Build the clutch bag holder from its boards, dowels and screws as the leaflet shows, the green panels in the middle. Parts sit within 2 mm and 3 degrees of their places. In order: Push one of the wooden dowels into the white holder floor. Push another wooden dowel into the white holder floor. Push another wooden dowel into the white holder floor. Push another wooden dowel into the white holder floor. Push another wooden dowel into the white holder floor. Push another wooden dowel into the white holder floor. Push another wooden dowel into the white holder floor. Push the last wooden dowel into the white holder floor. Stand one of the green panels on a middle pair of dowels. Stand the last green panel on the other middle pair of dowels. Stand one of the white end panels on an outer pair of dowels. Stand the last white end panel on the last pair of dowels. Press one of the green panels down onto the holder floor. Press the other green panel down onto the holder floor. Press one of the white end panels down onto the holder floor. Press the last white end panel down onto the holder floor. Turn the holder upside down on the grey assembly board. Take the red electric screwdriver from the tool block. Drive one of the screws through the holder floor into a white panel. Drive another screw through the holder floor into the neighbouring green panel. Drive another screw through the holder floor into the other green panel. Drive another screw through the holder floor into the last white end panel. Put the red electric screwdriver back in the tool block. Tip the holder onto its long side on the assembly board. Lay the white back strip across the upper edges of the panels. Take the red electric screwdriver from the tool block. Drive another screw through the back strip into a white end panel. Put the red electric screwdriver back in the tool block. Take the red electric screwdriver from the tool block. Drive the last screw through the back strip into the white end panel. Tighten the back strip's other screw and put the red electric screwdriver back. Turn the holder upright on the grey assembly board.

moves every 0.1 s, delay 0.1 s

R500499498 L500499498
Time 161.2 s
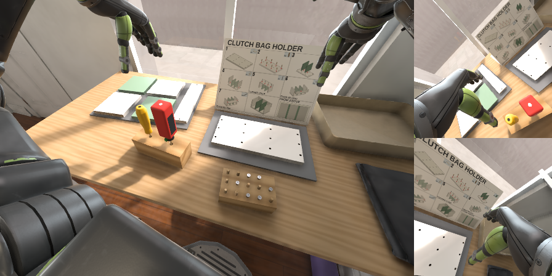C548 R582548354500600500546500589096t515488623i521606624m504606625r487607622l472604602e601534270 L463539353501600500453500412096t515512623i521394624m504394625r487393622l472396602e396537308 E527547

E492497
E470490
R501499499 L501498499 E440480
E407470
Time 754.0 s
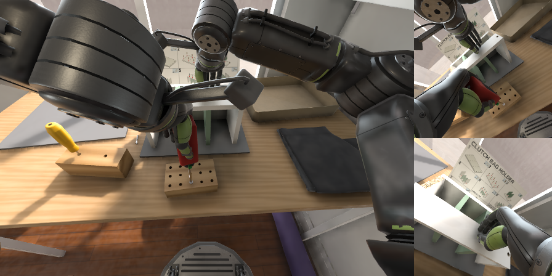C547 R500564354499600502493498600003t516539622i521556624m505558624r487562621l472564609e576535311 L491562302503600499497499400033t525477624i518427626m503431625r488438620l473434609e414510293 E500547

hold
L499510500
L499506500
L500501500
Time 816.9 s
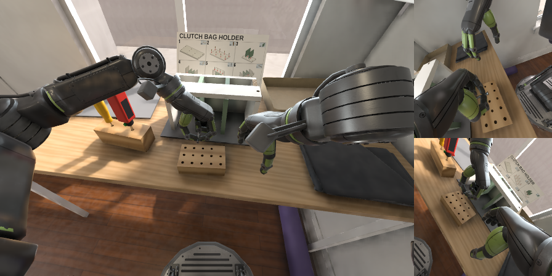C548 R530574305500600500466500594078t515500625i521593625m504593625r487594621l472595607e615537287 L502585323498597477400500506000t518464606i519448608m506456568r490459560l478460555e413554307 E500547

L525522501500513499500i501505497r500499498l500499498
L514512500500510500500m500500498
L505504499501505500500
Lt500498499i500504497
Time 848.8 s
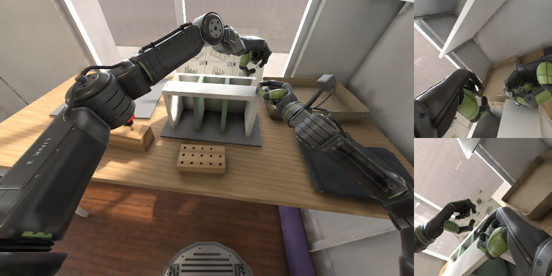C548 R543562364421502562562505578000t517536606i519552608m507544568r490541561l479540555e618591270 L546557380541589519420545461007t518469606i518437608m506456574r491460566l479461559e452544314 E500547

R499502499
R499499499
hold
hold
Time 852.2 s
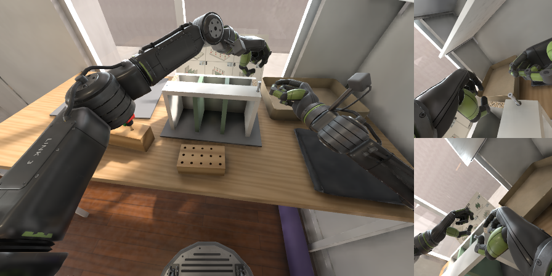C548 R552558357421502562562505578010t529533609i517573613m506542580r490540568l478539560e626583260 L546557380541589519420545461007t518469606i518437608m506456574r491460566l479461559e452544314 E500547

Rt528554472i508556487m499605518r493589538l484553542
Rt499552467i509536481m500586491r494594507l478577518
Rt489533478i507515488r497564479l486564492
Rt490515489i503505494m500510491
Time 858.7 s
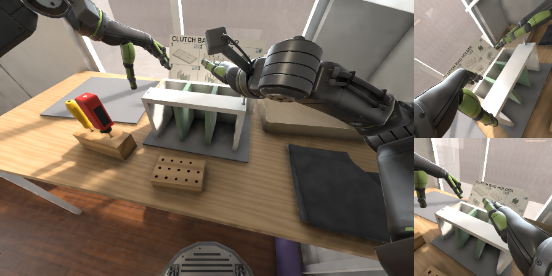C548 R504557338449583523506476597029t556604574i527643597m504653602r482645597l460623585e598554303 L465549355514599509431516430096t516512623i521396625m504393625r487394622l472395602e391535287 E500547

hold
hold
hold
L501499499
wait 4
R501500498500498497500 L495498497499499501500t499492502i500504501m500505500r500504500l501503502
R502501496499496493500 L487496494499498502500t499484501i500512500m500512500r500511500l501509505
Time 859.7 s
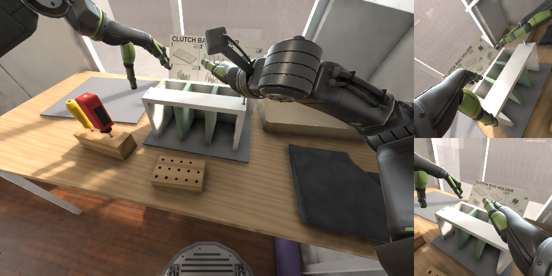C548 R504557338449583523505476597029t556604574i527643597m504653602r482645597l460623585e598554303 L464549355513599509431516430096t516512623i521396625m504394625r487394622l472396602e391535287 E500547

R504502492499495489500 L473496490498496503500i500510500m500512500r500511500
R505504489499494486500 L462497487497495503500t500496500i500508499m500511500r500511499l500508504
R505506488499493486500 L456498485497495503500t500498500m500505500r500504500l500503501
R505507488499494486500 L455499484498496504500t500496500i500501500m501500500r500504500l500504501
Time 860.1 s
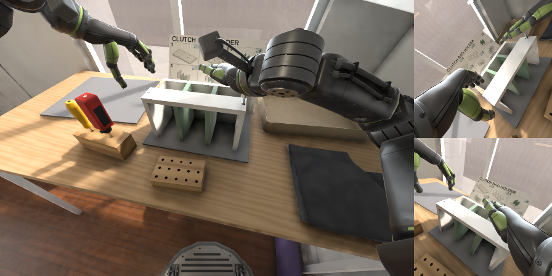C548 R506559334463591518493478597029t556604574i527643597m504653602r482645597l460623585e597550303 L451548351509599506435511425074t515498624i521409626m504408625r488408622l472406607e384537279 E500547

R506507488499494486500 L455500483497496504500t500491500i500501500m500499500r500502500e484504475
R507507487499493486500 L456500483497495504500t500498500m500502500e486503476
R507507488499493486500 L458500484497495504500t500502500e488504478
R506507489498494486500 L462500486497496503500
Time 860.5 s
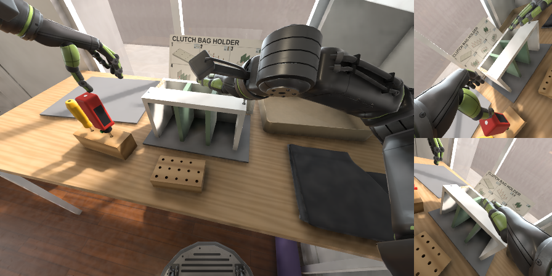C548 R509563329482597514479482596029t556604574i527643597m504653602r482645597l460623585e596546304 L431549344504600503440505420068t515493624i521410626m504409625r488410622l473412610e378538269 E500547

R504505492498495488500 L473501490497497503500
R502502496499497492500 L485500494498497502500
R502501498500498496500 L495499497
hold
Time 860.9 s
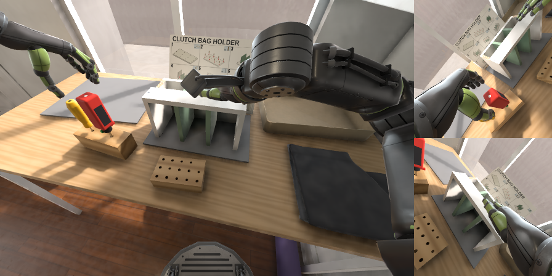C548 R511565327496599511471488595029t556604574i527643597m504653602r482645597l460623585e594543305 L420549340501600500444500417069t515495624i521410626m504411625r488410622l473412610e376540265 E500547

hold
L501498499
hold
hold
L502499499
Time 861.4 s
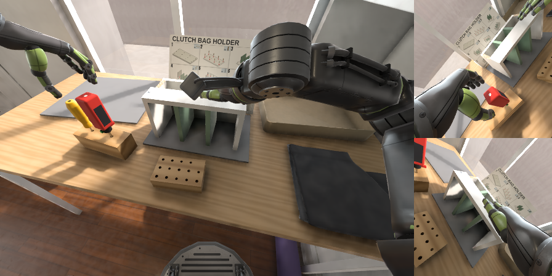C548 R511565326496599511470488595029t556604574i527643597m504653602r482645597l460623585e594544305 L420549340500600500444500417069t515495624i521410626m504411625r488410622l473412610e376540265 E500547

L503498500
L503498500
hold
hold
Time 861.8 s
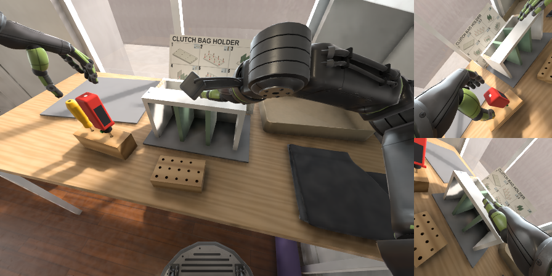C548 R511565326496599511470488595029t556604574i527643597m504653602r482645597l460623585e594544305 L421549341500600500444500417069t515495624i521410626m504411625r488410622l473412610e376539265 E500547

L504505499499494500500
L506513500499488499500
L506522500499490499500
L504529499499494500500
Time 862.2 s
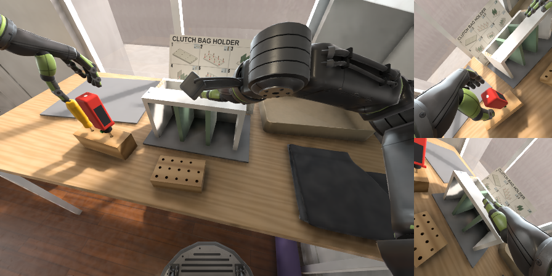C548 R511565326496599512470488595029t556604574i527643597m504653602r482645597l460623585e594544305 L422555341502600498454499411070t515495624i521410626m504411625r488410622l473412610e375541264 E500547

L502534499
L501534499500499500500
L501529499
L501522498
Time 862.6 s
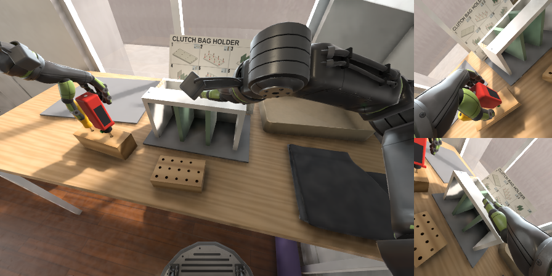C548 R511565326496599511470488595029t556604574i527643597m504653602r482645597l460623585e594544305 L423569341501600498457499410070t515495624i521410626m504411625r488410622l473412610e374546261 E500547

L501512499
L501503499
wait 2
Lt500495500i500504500m500505500r500505500l499502500
Ll499502500
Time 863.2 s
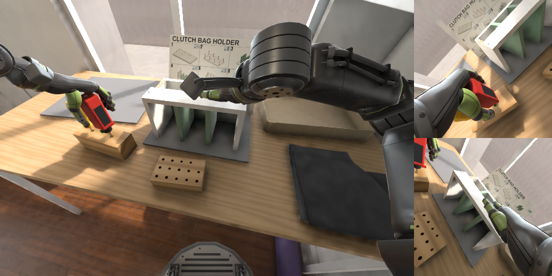C548 R511565326496599512470488595029t556604574i527643597m504653602r482645597l460623585e594544305 L423573341501600498457499410069t515495624i521411626m504411625r488411622l473413610e373547260 E500547

Lt500495500i500504500m500505500r500505500l499500499
Lt500496500i500504500m500505500r500505500l499498498
Lt500496500i500505500m500505500r500505500
Lt500496500i500505500m500505500r500505500l500495498
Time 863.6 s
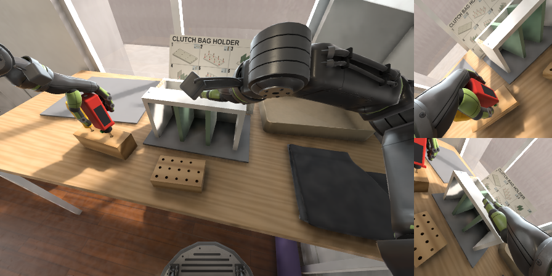C548 R511565326496599511470488595029t556604574i527643597m504653602r482645597l460623585e594544305 L423573341502600498457499410056t515489624i521417626m504418625r488418622l473416610e373547260 E500547

Lt500496500i500505500m500505500r500505500l500494499
Lt500496500i500505500m500505500r500505500
Lt500496500i500505500m500505500r500505500
Lt500496500i500505500m500505500r500505500
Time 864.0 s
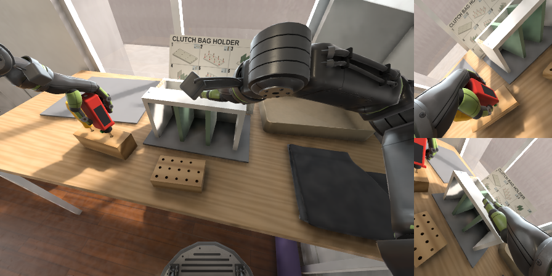C548 R511565326496599512470488595029t556604574i527643597m504653602r482645597l460623585e594544305 L423573341502600498457499410045t515484624i521423626m504424625r488424622l472410609e373547260 E500547

Lt500496500i500506500m500505500r500505500
Lt500496500i500506500m500505500r500505500
Lt500500499i500501500m500501500r500505500l500502501
Lt501487498i500506499m500502499
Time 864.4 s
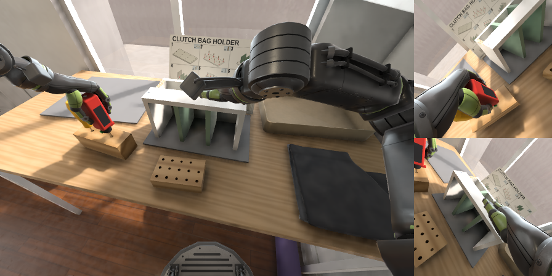C548 R511565326496599512470488595029t556604574i527643597m504653602r482645597l460623585e594544305 L423573341502600498457499410039t515483625i521428626m504429626r488431622l472410609e373547260 E500547

Lt502473494i500512497m500506498
Lt503465489i500517495m500509497r500505499
R501501499 L501495499t503467490
R501506499 L501489499t502467489i499520494m500511496r500506498l500499500
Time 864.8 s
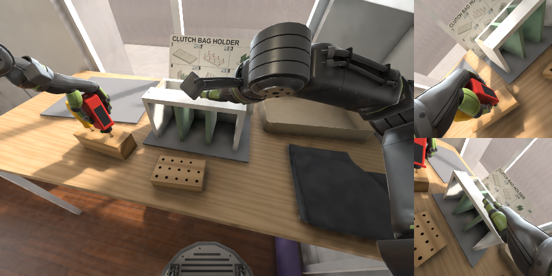C548 R511565326496599512470488595029t556604574i527643597m504653602r482645597l460623585e594544305 L423573341501600498457499410036t516479624i521428626m504428625r487432622l472412610e373547260 E500547

R501509499 L501483499
R501510499500499500500 L501481499t502467489
R501510500 L501480499
R501510500 L501481499e502492503
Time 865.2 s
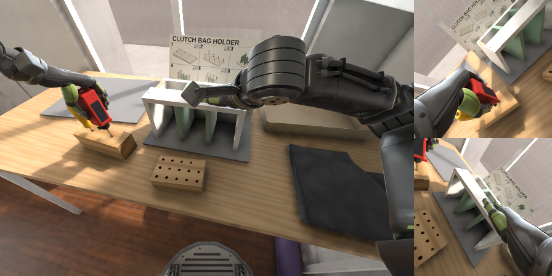C548 R511569327496599511469488594029t556604574i527643597m504653602r482645597l460623585e595547305 L423567341502600498457499410036t516479624i521428625m503429625r487433621l472412610e374545261 E500547

R501510499 L502482499e502491503
R501510498 L501482499
R501510498 L501482500
R501511499 L501482499
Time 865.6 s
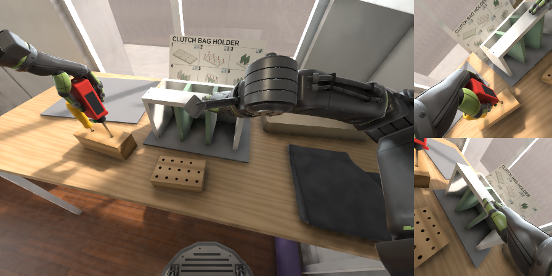C548 R511574327496599512470487594030t556604574i527644597m504655599r482645597l460623585e595549305 L423560341502600498457499410036t516479624i521428625m503429625r487433621l472412610e375543263 E500547

R501514500i500500499m501498503r500499502 L501483499t501467489m501511497r501504499
R501516500i500499501m501498503r500499502 L501483500
R502516500m501496505 L504481501
R502514501i500497503 L510477502500501500500
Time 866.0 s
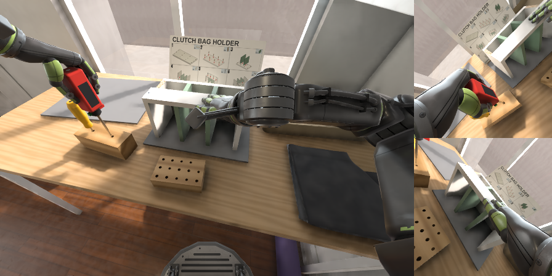C547 R511577327495598517470483594034t556604574i527647592m504659595r482649593l460623585e596552305 L423553341502600498456499410036t516480624i521428625m504429625r487433621l472412610e376540266 E500547

Ri500496505m501492510 L521474503500502500500
Ri500496505m501491512r500495506 L534470504500503500500
Rm501490513r500495507 L543469505500504501500e519476523
Ri500495506r500494508 L547471505500504501500t500467489
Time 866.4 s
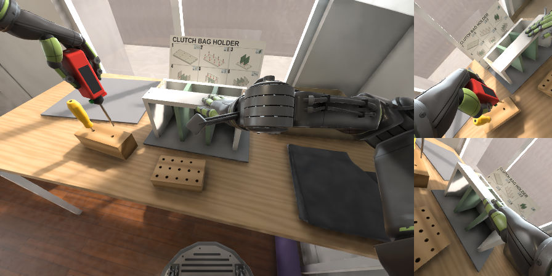C548 R511577328494598519470481593034t556604574i527647592m504659595r482649593l460623585e596552305 L433541342502600498453499412036t516480624i521428625m504429625r487433621l472412610e383532275 E500547

Ri500495507 L549474504500503500500
Ri500495507m501489513r500493508 L550476504500503500500
R501512500i499493508m501489513 L550477504501503500500
Ri499492509m501488513 L551479504501503500500e531477519
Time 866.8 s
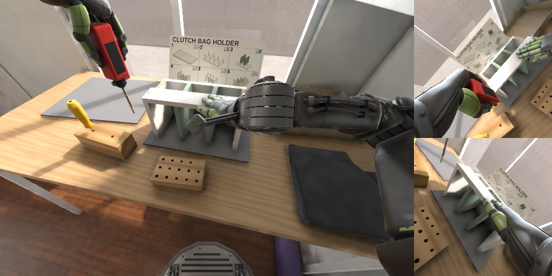C548 R511577328494598519470480593033t556604574i527646593m504658596r482648594l460623585e596552305 L452532343501600498449499414036t515480624i521428625m504429625r487433622l472412610e391525283 E500547

Ri499492509m501488513r500493507 L551480504500503500500e533477516
Ri499492509m501487514r500492508 L551481504500503500500e536479516
Rm501485515r501491509 L552482505501503500500e538482516
Rm502485516 L552483504501503500500e540483514
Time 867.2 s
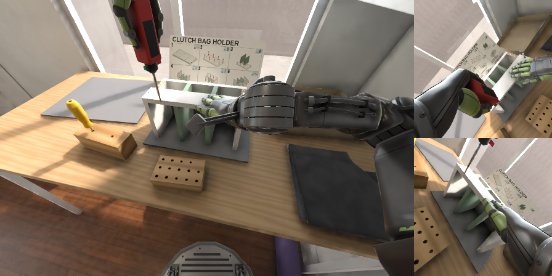C548 R510577328494598520470479593032t556604574i527645595m504657598r482646595l460623585e596552305 L474523344500600498445499416036t515480624i521428625m504429625r487433622l472412610e406515291 E500547

Ri500492508m502484516 L552484504501503500500e543484512
Ri499492508r501491509 L552485503500504500500e544486509
Ri499492508m501483516 L552487503500504500500e546487507
Ri499492508m501483516r500491509 L552489504501503500500e548489505
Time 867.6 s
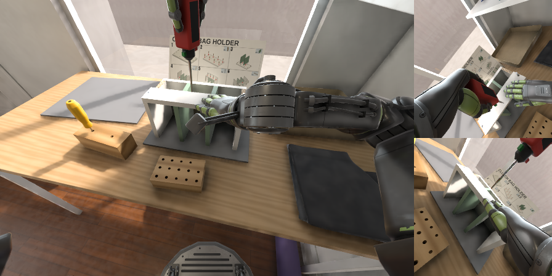C548 R510577328494598520470479593031t556604574i527644596m505655599r483645597l460623585e596552305 L499516345500600499440499420036t515480624i521428625m504429625r487433622l472412610e430506297 E500547

Rm501483516r500491509 L552490504501503500500e550492502
Rm501483516r500491509 L552492503501504500500e552495500
Rm501482517r500491509 L546497502501504500500e545499499
Ri498493508 L534503502501503500500e532500498
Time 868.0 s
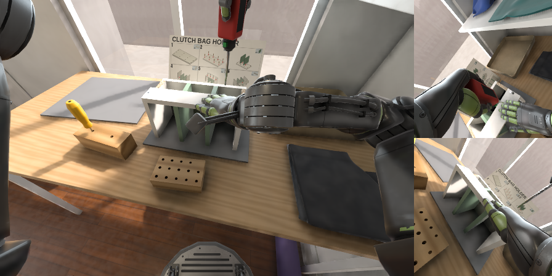C548 R510576328494598520470479593030t556604574i527643597m505655600r483644597l460623585e596552305 L519513346500600499436499423036t515480624i521428625m504429625r487433622l472412610e448504298 E500547

Rr500491509 L520505501500502499500e516500498
Rm500481518 L507502500
Ri498493507
R501515497i498494506 L498498500501500500500
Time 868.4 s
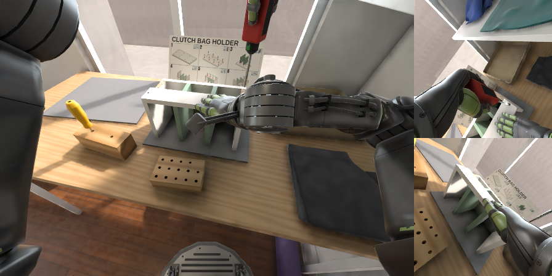C548 R510576328493598520470479593030t556604574i527643597m505655600r483644598l460623585e595552305 L530514347500600500434500425036t515480624i521428625m504429625r487433622l472412610e457504297 E500547

Rm501481518r500492509 Lt499467489
Ri498494506m501480518
Rr500493508
Rm501481517 L498499501
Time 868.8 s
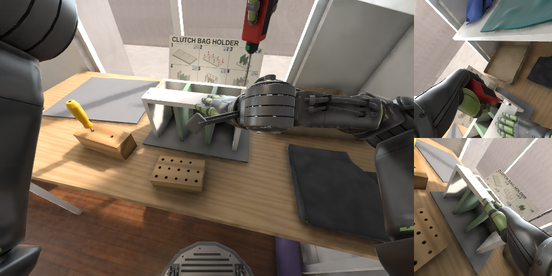C548 R510576328493598521470478593030t556604574i527643598m504654601r483644598l460623585e596552305 L530514347500600500434500425036t514480624i521429625m504429625r487432622l472412610e457504297 E500547

Rm501480517r500491509
Rm501480518r500490509 L498499501
hold
Ri498495505r499492507 L499499500
